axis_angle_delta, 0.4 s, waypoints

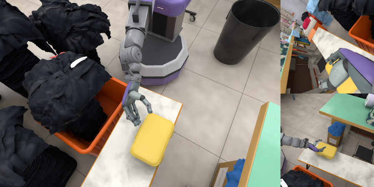R 733 343 219, 36 92 -15, 72 -37 -58, 57, tips 15 11 122, 21 84 123, 4 84 123, -12 84 120, -28 85 106. Camera 887 455 764, -38 -27 -89, -52 85 -4

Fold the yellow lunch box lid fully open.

position: 0.7 -2.6 -7.3; rotation: -0.44 0.90 -0.03 25.6; gripper: 5.7; thumb: 0.0 0.0 0.0; index: 0.0 -0.1 0.0; middle: 0.0 0.0 0.0; ring: 0.0 0.0 0.0; little: 0.0 0.0 0.0
